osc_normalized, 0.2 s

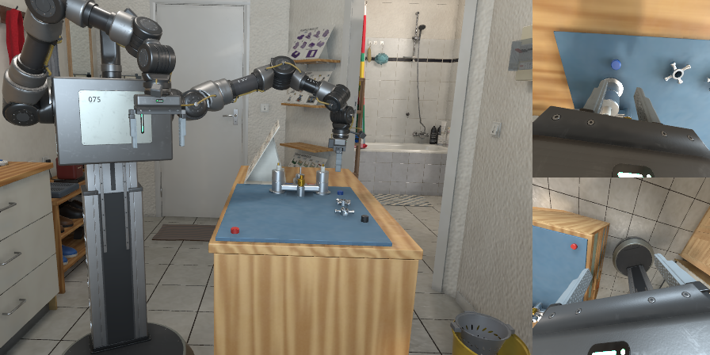R 452 61 1144, 0 0 -100, 0 -100 0, 110. L 202 820 986, 0 -1 -100, 79 -61 0, 48. Base. Camera 1547 -173 1292, -87 44 -21, 44 90 3

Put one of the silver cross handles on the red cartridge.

[0.000, 0.000, 0.000, 0.000, 0.000, 0.000, -1.00, 0.187, 0.044, -0.051, 0.006, -0.003, 0.023, 0.12, 0.000, 0.000, 0.000]
